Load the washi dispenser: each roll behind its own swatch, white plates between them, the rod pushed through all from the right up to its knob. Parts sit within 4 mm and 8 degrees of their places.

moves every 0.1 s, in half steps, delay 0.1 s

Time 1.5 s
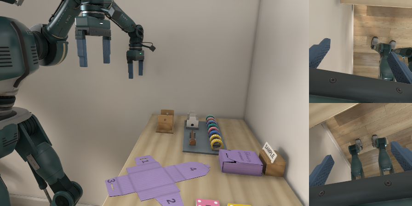C516 R455517411500600500466500406110e406474356 L478543519500600500466500406110e432454469

hold
B503499496
B512495486
B525490472
B537485458
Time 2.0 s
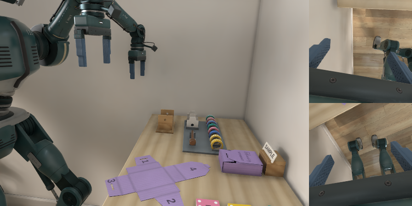C516 R457517404500600499462500407110e406474351 L484543511500600500462500407110e437454463

B546481447
B553478439
B556476434
B557475432
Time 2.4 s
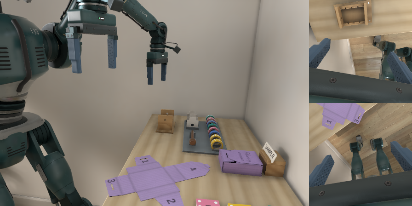C516 R465517374500600500449500414110e405474333 L507543475500600500448500414110e450454440

B556475434
B552477440
B546480447
B536485457
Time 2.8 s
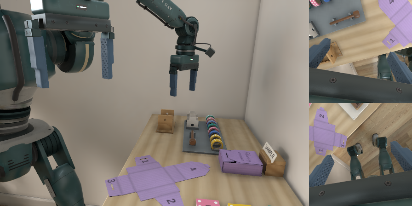C516 R466517331500600500432500427110e398474300 L529543421500600501432500427110e467454393

B525490470
B513495484
hold
hold
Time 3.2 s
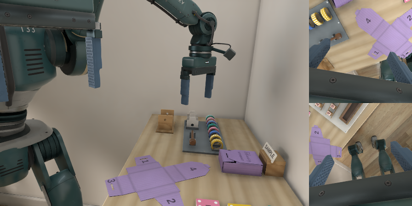C516 R464517319500600500428500431110e395474292 L533543405500600501427501431110e470454381

hold
hold
hold
hold
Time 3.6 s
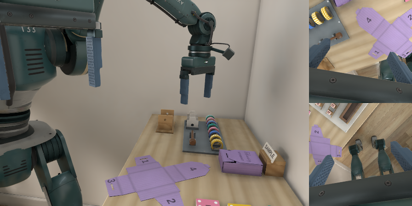C516 R464517320500600500428500431110e395474293 L532543406500600500427500431110e469454382

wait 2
L502502506502502499500
L502502516504508499500
L502504528509512499500
L507506537513518498500
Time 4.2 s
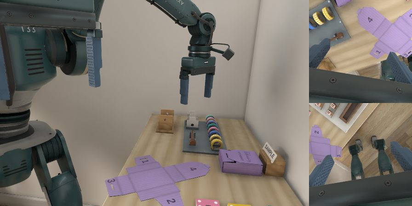C516 R464517320500600500428500431110e395474293 L533543407501600502426502433110e470454382

L507508549516524498500
L508506560519528499500e513498511
L508506570523534501500e514498512
L508504577527540503500e516502508
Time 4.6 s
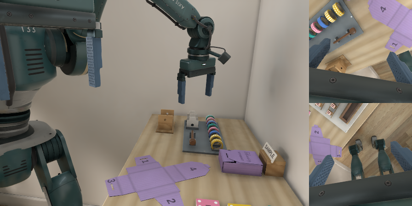C516 R464517320500600500428500431110e395474293 L534544420503599515414510450110e473454384

L510504586531546505500e517504507
L510502591532552507500
L508498595535556512500
L506494599537560518500
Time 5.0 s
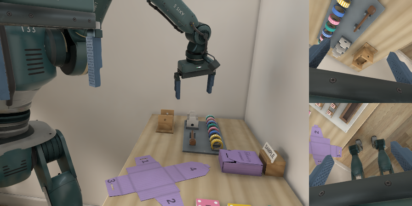C516 R464517320500600500428500431110e395474293 L536545436507594532403513482110e476455386

L507492600539566524500
L507490600540570528500
L508490597541572534500
L507488593543576540500
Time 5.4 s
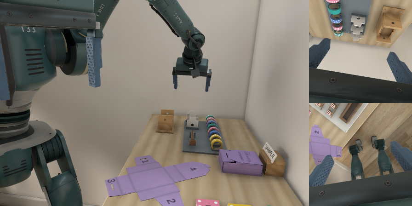C516 R464517320500600500428500431110e395474293 L537544458513584553405494531110e481456389

L508486587544580545500
L511488581547584552500
L515490573549588559500
L524494554547586555500
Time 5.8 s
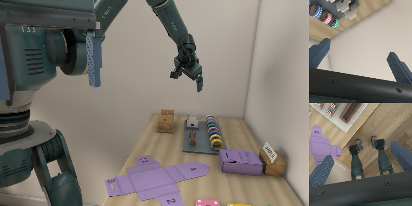C516 R464517320500600500428500431110e395474293 L539541477523569568447450568110e487458394

L529498531537574545500
L530504508527564535500
L529512492519556531500e513522494
L523522481512552531500e512526489
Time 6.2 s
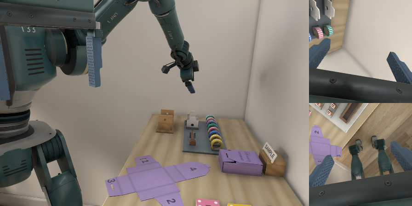C516 R464517320500600500428500431110e395474293 L545541485542561568516422560110e493464395

L518532473508548531500e511524492
L512538469502548533500e512522496
L513542464497550534500e514522500
L514546458493552535500e517522503
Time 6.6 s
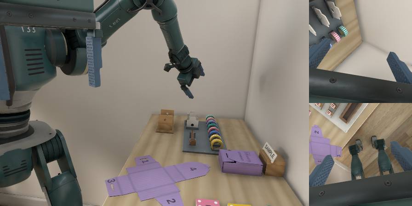C516 R464517320500600500428500431110e395474293 L549548479548570553554429544110e495469393

L514548451491552536500e516522506
L507546448489552537500e517522507
L501542450485550538500e518520512
L492538454485546538500e518522512
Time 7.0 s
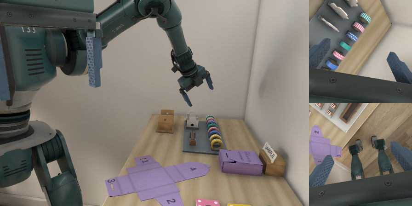C516 R464517320500600500428500431110e395474293 L552557470545583532581447524110e498473394

L482532461485540538500e516518513
L474526470487534536500e515514514
L469520478487530534500e514514512
L468514483489524530500
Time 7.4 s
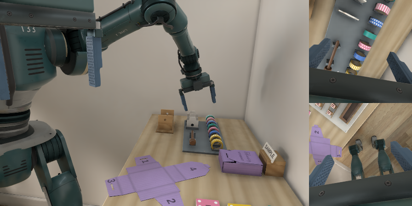C516 R464517320500600500428500431110e395474293 L547565461523597509597477498110e502478398

L469510488492520527500
L474506491495516523500
L479504495496510518500
L484502499496506512500
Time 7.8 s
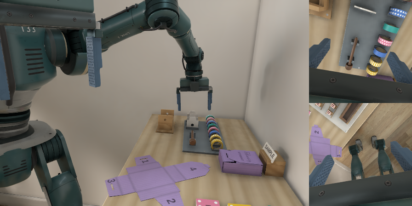C516 R464517320500600500428500431110e395474293 L541567458504600502599496485110e504480399

L490500500497504507500
hold
L499500498
L499500498500500500500
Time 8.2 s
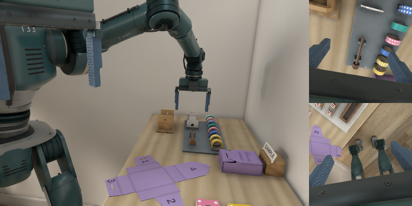C516 R464517320500600500428500431110e395474293 L539567458500600500599500483110e504480400

hold
L502500499500500500460
L509502499500500500460
L518506497500500500460
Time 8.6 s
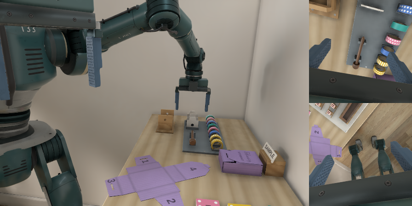C516 R464517320500600500428500431110e395474293 L540567458500600500599500483099e504480399

L535512495500500500461
L556518492
L575526488
L587530485
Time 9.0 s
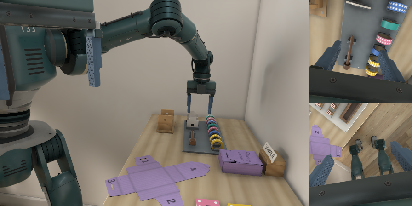C516 R464517320500600500428500431110e395474293 L551571456500600500598500483063e508487402

L575538488500500497500
L553546492
L529542496
L512530499e505516511
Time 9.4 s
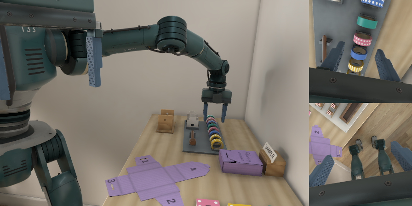C516 R464517320500600500428500431110e395474293 L563580454500600500598500483060e511497407

L501514502e502502506
L500504500
hold
hold
L499508498
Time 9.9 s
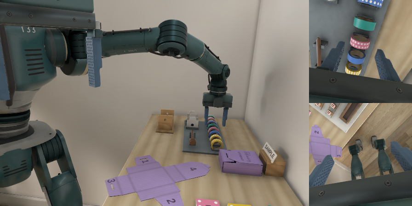C516 R464517320500600500428500431110e395474293 L564582454501600500598499483060e512497408

L497518500
L498532501
L498542501
L500538500
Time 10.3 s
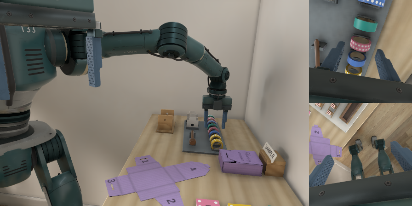C516 R464517320500600500428500431110e395474293 L563587454501600500598499483060e512501409

L500524500501500502500
L500512500
hold
hold
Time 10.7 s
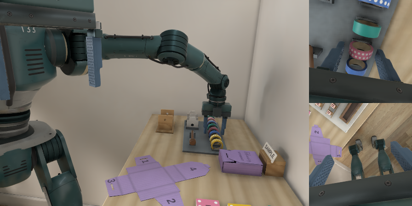C516 R464517320500600500428500431110e395474293 L563592454500600501598500483060e512504409

L500498500500500500479
hold
hold
hold
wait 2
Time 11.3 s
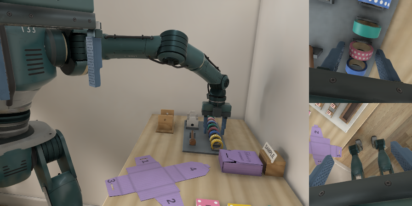C516 R464517320500600500428500431110e395474293 L563591454500600501599500483055e512504409

hold
hold
hold
L500492500500500500497
L500478500
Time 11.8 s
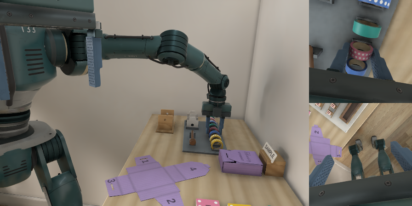C516 R464517320500600500428500431110e395474293 L563591454500600501598500483041e512504409

L500458500e499468498
L497442502
L483428514
L465428527
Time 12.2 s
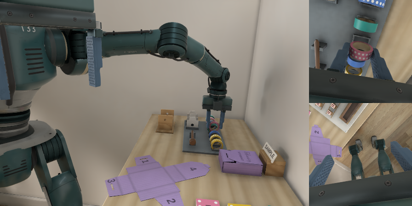C516 R464517320500600500428500431110e395474293 L563581455500600501598500483040e511495407

L445452544e491452501
L430482557e496464512
L420498564e499472520
L419500565
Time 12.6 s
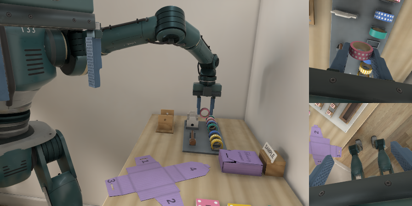C516 R464517320500600500428500431110e395474293 L550572465500600501598500483040e510486409

L420500564500500500500
L422500563
L421502565
L424502562e506488547
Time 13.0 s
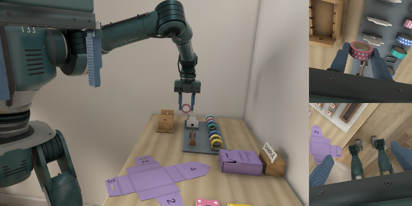C516 R464517320500600500428500431110e395474293 L535572477501600501598500483040e510484414

L435500553e504486547
L445500544
L462500529
L478500518
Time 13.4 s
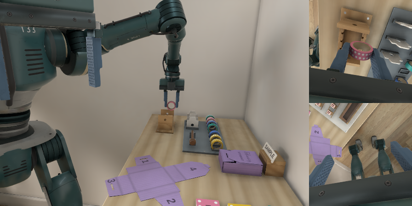C516 R464517320500600500428500431110e395474293 L519573490500600501598500483040e511481424

L491500509
hold
hold
L500506500
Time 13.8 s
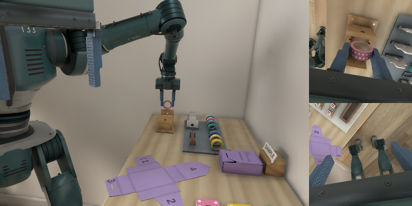C516 R464517320500600500428500431110e395474293 L517572491500600501598500483040e511481425

L500514500
L501526502
L500534503
L500540503
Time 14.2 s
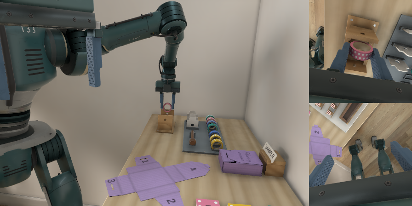C516 R464517320500600500428500431110e395474293 L517577491500600501598500483040e512483426

L500540503
L500530500
L500518500
hold
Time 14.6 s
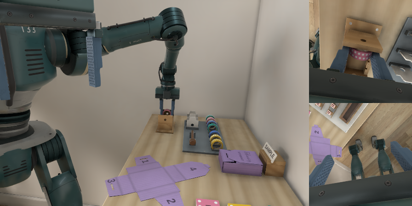C516 R464517320500600500428500431110e395474293 L517584492500600501599500483040e513486429

hold
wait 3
L500500503
hold
L500500500498500501500
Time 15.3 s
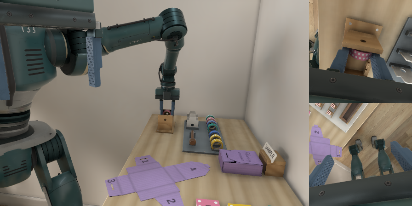C516 R464517320500600500428500431110e395474293 L517584492500600501599500483040e513487430

L500500500
hold
L500500500500500500511
hold
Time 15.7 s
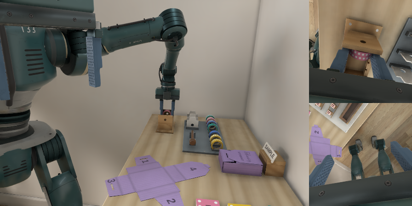C516 R464517320500600500428500431110e395474293 L517584492500600500598500483040e513487430

hold
hold
L500498500
L500490500
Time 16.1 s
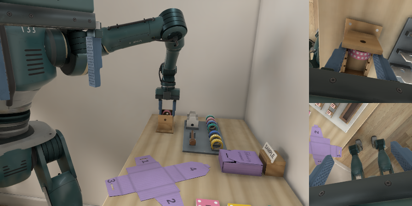C516 R464517320500600500428500431110e395474293 L517584492500600500598500483051e513487430

L500478500
L508462497
L523452494500500500508e493476480
L553466482
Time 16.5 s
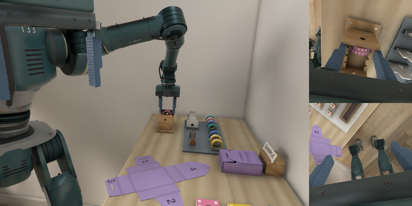C516 R464517320500600500428500431110e395474293 L518578492500600500598500483051e512484427

L585486471
L597498468
L599500467502500499500
L600500468
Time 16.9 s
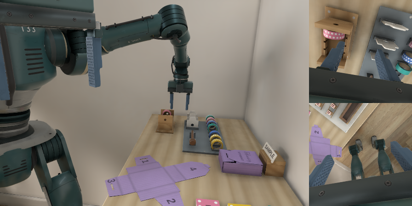C516 R465517320500600500428500431110e395474293 L536575486499600500598501483059e513488422

L602500467e505524504
L600500468499500498500
L596502469
L576516476
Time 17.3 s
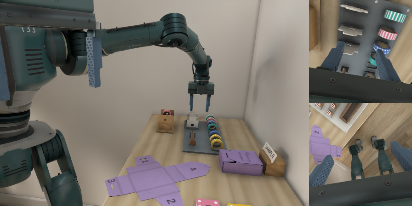C516 R464517320500600500428500431110e395474293 L555575480500600500598500483059e514492423

L550530484
L526532491
L509526499
hold
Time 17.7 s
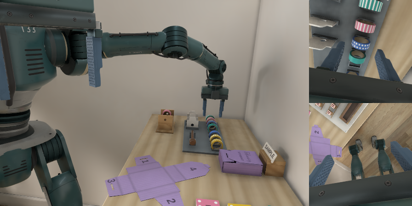C516 R465517320500600500428500431110e395474293 L567580476500600500598500483059e515500427

L500504500
hold
hold
L500508500
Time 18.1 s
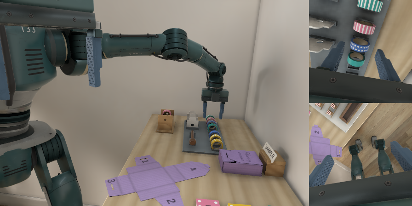C516 R464517320500600500428500431110e395474293 L567582476500600500598500483059e515502427

L500518500
L498532501
L498540501
L500536500
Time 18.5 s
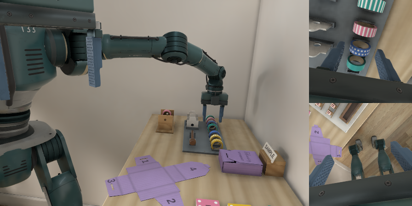C516 R464517320500600500428500431110e395474293 L567587476500600500598500483059e515504428

L500524500e500510507
L500512500e501500509
Le501498504
hold
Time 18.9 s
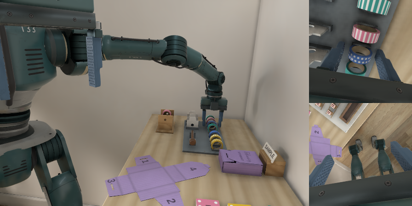C516 R464517320500600500428500431110e395474293 L567592476500600500598500483059e515507429

L500498500500500500479
L500500500
hold
hold
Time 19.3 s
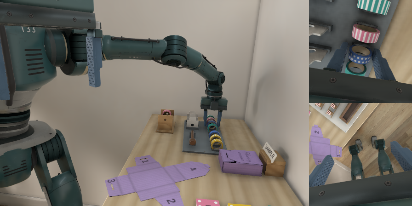C516 R464517320500600500428500431110e395474293 L567591476501600500598499483042e515507429

L500498500
L500490500
L500476500500500500497
L499456498
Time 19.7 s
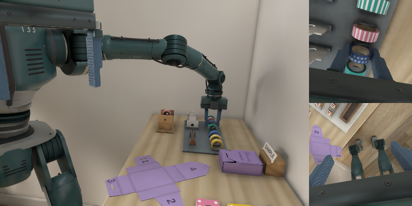C516 R464517320500600500428500431110e395474293 L567590476500600500598500483041e515506429

L494436499
L474426501
L446430504e490432465
L419456506
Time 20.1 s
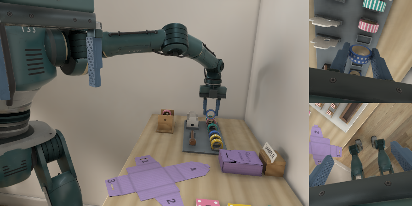C516 R464517320500600500428500431110e395474293 L561574476501600500598499483040e514494423

L400484507
L393500507
L391502509e485462476
L391500509e487464489
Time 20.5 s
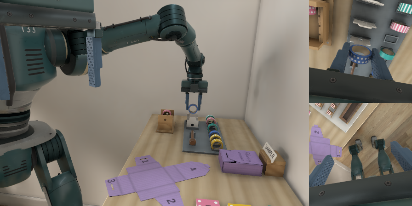C516 R465517320500600500428500431110e395474293 L539572478501600500598499483040e511484416

L394502506e488464496
L406502505e490474500
L423500506
L449500504
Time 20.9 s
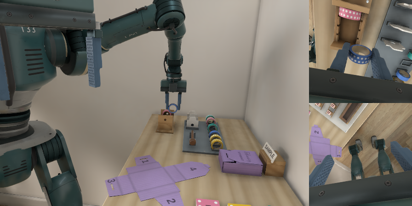C516 R464517320500600500428500431110e395474293 L520572479501600500598499483040e509479415

L468500503
L484500502
hold
hold
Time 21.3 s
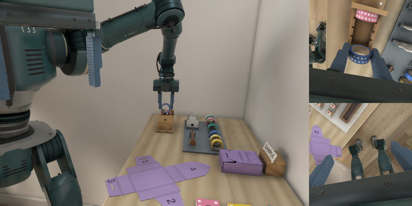C516 R464517320500600500428500431110e395474293 L514572479501600500598500483040e508477416

hold
L502506499
L502514499
L500526500
L500538500
L502542499
